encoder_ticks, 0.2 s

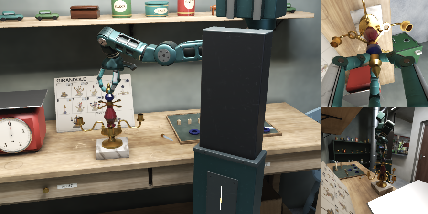R joints -106 74 37 -31 -110 -82, -60 600 307, -19 12 -97, -98 0 20, 21, tips 0 -19 151, 17 10 151, -16 9 151. Torso joints 775. Base. Camera -1200 -399 761, 79 51 -34, 53 -85 -1
841,2887,2464,1691,793,1117,21,0,-19,151,17,10,151,-16,9,151,775,0,0,2048

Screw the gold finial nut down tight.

838,2901,2433,1688,782,1166,9,0,-20,151,18,10,151,-17,9,151,775,0,0,2048
